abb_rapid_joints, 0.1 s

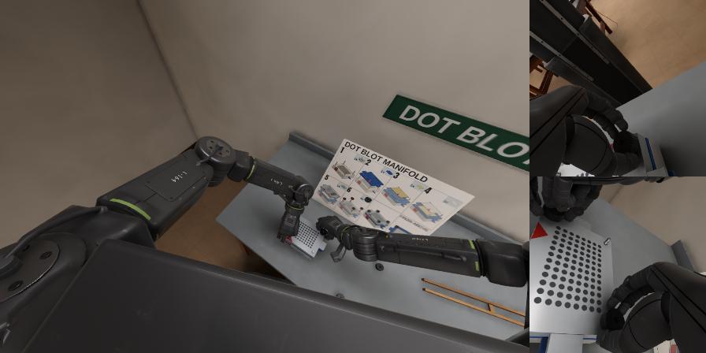R joints 62 53 -122 115 -4 -36 80, 361 -157 77, 0 -1 -100, 79 62 0, 24, tips 13 19 105, 20 56 105, 5 57 105, -9 36 47, -19 36 43. L joints 67 3 -117 71 -70 74 57, 329 -11 78, 1 0 -100, 99 -12 1, 25, tips 13 -20 105, 20 -58 105, 5 -57 105, -8 -34 48, -18 -34 44. Torso joints 872. Base. Camera 122 14 750, 54 12 -83, 22 -98 0
T_ROB_R: MoveAbsJ [62.5,53.4,-122.2,115.1,-4.0,-35.7,79.8], vmax, fine, tool0;
T_ROB_R: g_MoveTo 24.5;
T_ROB_R: Set_thumb [13.0,19.5,104.8];
T_ROB_R: Set_index [20.1,55.8,105.4];
T_ROB_R: Set_middle [4.6,57.3,105.3];
T_ROB_R: Set_ring [-8.9,35.9,47.1];
T_ROB_R: Set_little [-18.6,35.5,43.1];
T_ROB_L: MoveAbsJ [66.9,2.6,-117.2,71.3,-69.7,73.7,56.8], vmax, fine, tool0;
T_ROB_L: g_MoveTo 25.2;
T_ROB_L: Set_thumb [12.8,-19.8,105.2];
T_ROB_L: Set_index [20.0,-58.3,105.4];
T_ROB_L: Set_middle [5.3,-56.9,105.2];
T_ROB_L: Set_ring [-8.4,-34.2,48.2];
T_ROB_L: Set_little [-18.4,-33.9,43.9];
Set_torso [872.3];
Set_base [0.0,0.0,0.0];

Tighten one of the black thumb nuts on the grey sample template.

T_ROB_R: MoveAbsJ [78.0,47.8,-138.1,107.8,-0.4,-9.2,63.2], vmax, fine, tool0;
T_ROB_R: g_MoveTo 49.3;
T_ROB_R: Set_thumb [13.0,5.5,104.7];
T_ROB_R: Set_index [20.1,71.8,105.4];
T_ROB_R: Set_middle [4.6,71.3,105.3];
T_ROB_R: Set_ring [-8.9,34.9,50.1];
T_ROB_R: Set_little [-17.6,32.5,46.1];
T_ROB_L: MoveAbsJ [67.0,2.6,-117.1,71.4,-69.7,73.7,56.9], vmax, fine, tool0;
T_ROB_L: g_MoveTo 33.5;
T_ROB_L: Set_thumb [12.8,-15.8,104.1];
T_ROB_L: Set_index [20.0,-61.8,105.5];
T_ROB_L: Set_middle [5.3,-61.4,105.3];
T_ROB_L: Set_ring [-8.4,-34.2,53.2];
T_ROB_L: Set_little [-17.4,-32.9,46.8];
Set_base [0.2,0.1,0.0];
